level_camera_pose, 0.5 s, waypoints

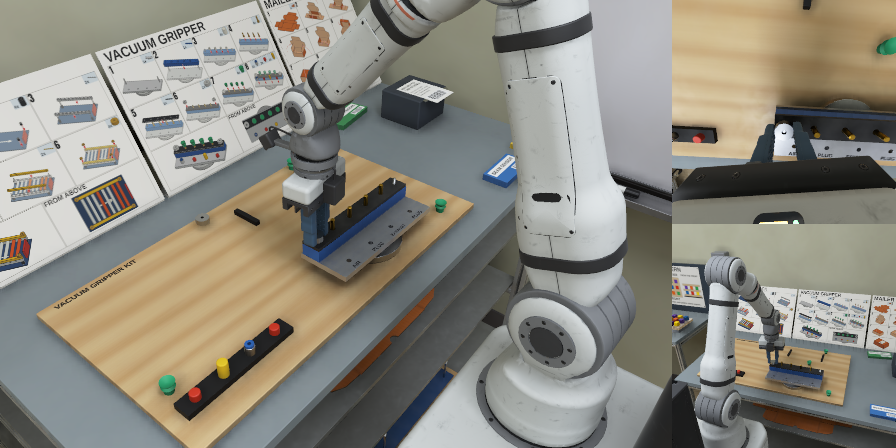R -29 592 764, 0 100 0, 51 0 86, 24. Base. Camera 680, 0 60 80, 100 -1 0
R493648441500600500551500586024 B500500500

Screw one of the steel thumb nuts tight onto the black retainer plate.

R493648441500600500477500597039
